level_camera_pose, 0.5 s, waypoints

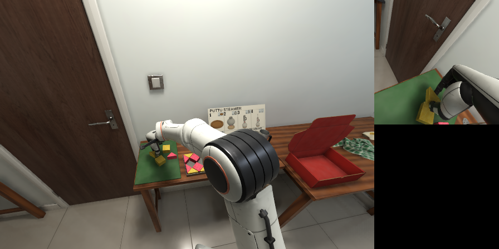R -194 633 577, -2 100 3, -58 -3 81, 8, tips 22 46 176, 22 88 178, 9 64 89, -14 60 80, -31 59 73. Camera 1522, 0 59 81, 100 0 0
R452658394498600503442497581008t500500500i500500500m500500500r500500500l500500500

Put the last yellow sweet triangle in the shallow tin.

R483657399498600502443497582000t501510497i501490497r499501499l501500500
